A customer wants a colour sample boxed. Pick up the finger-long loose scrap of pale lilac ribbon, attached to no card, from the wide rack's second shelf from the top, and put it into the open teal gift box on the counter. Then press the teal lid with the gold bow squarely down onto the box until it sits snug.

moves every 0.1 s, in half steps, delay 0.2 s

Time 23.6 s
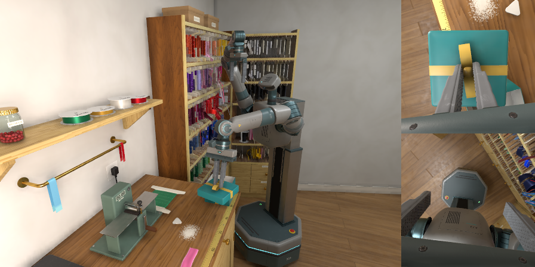C518 R560543643500600500459500591128e555514719 L520643488489598481414500551017e607568530

L509500554499550501500
L509502554497550500500
L509500554497550500500
L510500552497548500500
L510500555499548501500
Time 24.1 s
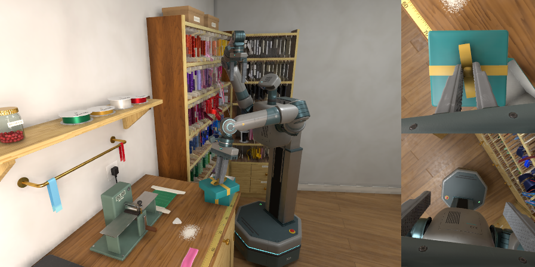C518 R560543643500600500459500591128e555514719 L521643499482597485439501579017e617566526

L510500555499548501500
L510498555499550501500
L509498554497550500500
L510500552497550500500
L509500554497548500500
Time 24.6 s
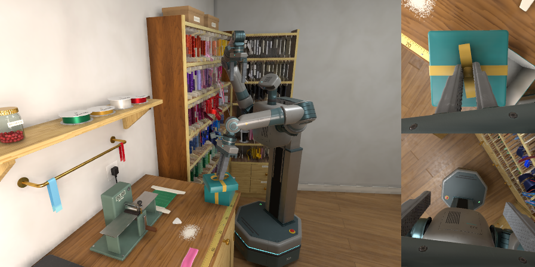C518 R560543643500600500459500591128e555514719 L523643508477597490466502594017e622567524

L510500555499548501500
L510500555499548501500
L510500552499548501500
L510500549497544500500
L510500541497538500500
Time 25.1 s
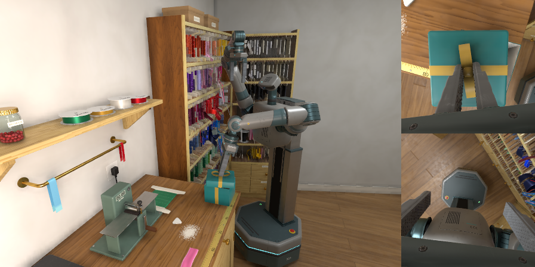C518 R560543643500600500459500591128e555514719 L525644518474597496499504600017e626568523

L507500533499528501500
L504500521499518501500
L503498511
hold
hold
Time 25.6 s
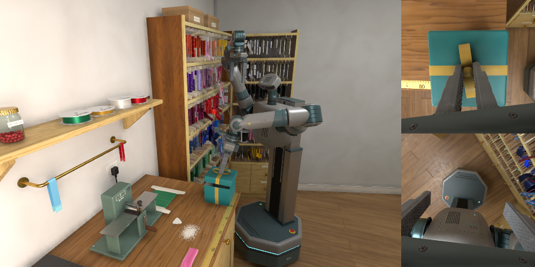C518 R560543643500600500459500591128e555514719 L526645525473596501521505598017e629569522

hold
L501504504501500499500
L501512504
L501518504
L500516503
L494508500
L490502499
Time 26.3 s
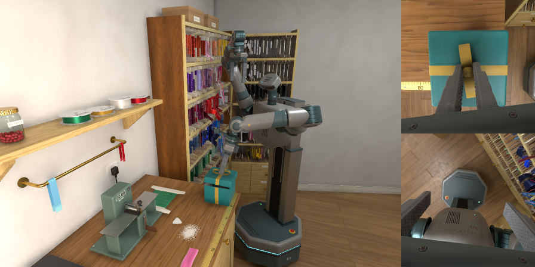C518 R560543643500600500459500591128e555514719 L526646525474596502522504597017e628570521

L490500499
L494502500500500500500
L497506500503500494500
L497512500504500490500
L499520501506500489500
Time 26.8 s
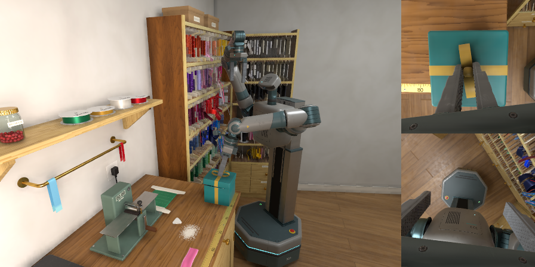C518 R560543643500600500459500591128e555514719 L524648524474597502522504597017e627571522

L499526501506500489500
L501528504
L503526503501500496500
L503518503
hold
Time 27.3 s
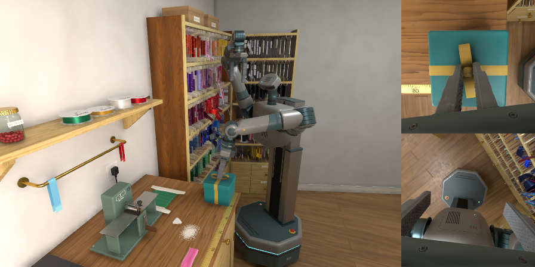C518 R560543643500600500459500591128e555514719 L524652524480598505522499598017e621572522

hold
hold
hold
L503506503
L503516503
L503524503
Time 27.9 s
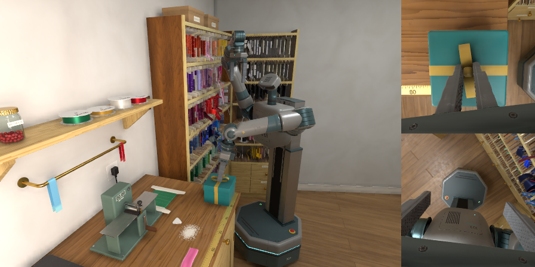C518 R560543643500600500459500591128e555514719 L524655524481598505522499598017e621573522

L501528501
hold
L501524501
R497500500
hold
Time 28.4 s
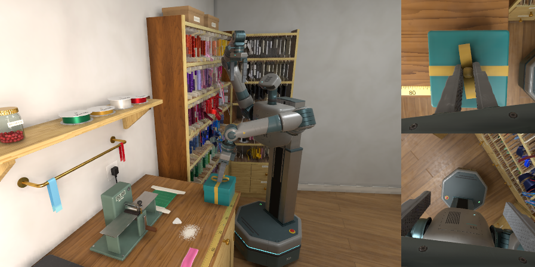C518 R561543644500600500459500591128e555514719 L524656524480598505522500598018e621574522

hold
hold
L501524501500500497510
L501524501500500497506
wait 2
L503510500
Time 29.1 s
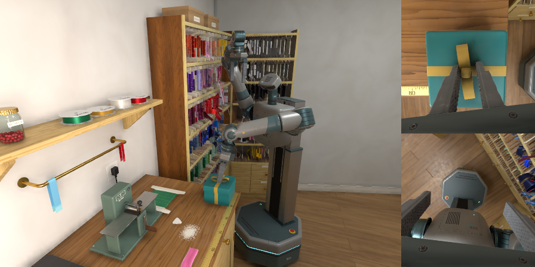C518 R560543644500600500459500591128e555514719 L524656524481598504522500597025e620574522

L503488500
L503456500500500500540
L503416500500500500540e509474508
L501382504501500501529
L504370507
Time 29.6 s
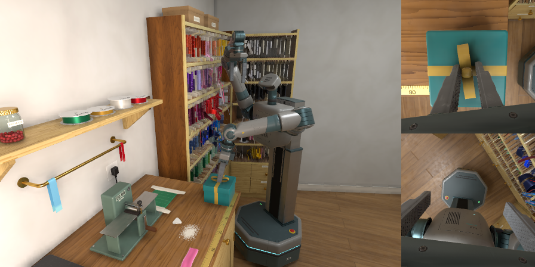C518 R560544643500600500459500591128e555514719 L524655524482598505522499597041e620573522

L501382507500500500500
L501404504
L500436503
L501464501
hold
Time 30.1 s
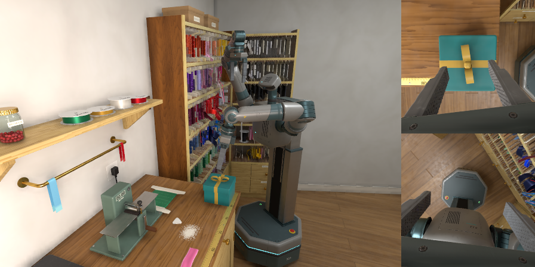C518 R560543644500600500459500591128e555514719 L524633524481598505522499597070e622565525

hold
hold
hold
hold
hold
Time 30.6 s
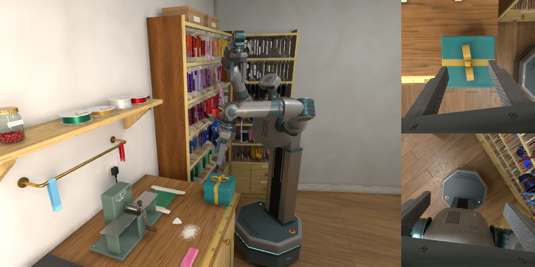C518 R560543643500600500459500591128e555514719 L524629524481598505522499598070e622563526

L500500503
L501500504
hold
hold
hold
hold
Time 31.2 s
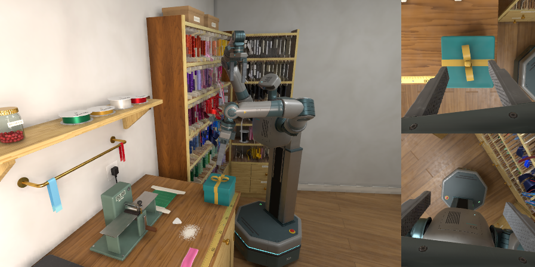C518 R560543643500600500459500591128e555514719 L524629524482598505522499598070e622563526

hold
hold
hold
hold
hold
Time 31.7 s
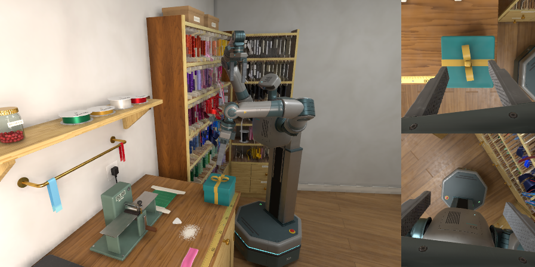C518 R560543643500600500459500591128e555514719 L524629524481598505522499598070e622563526

done
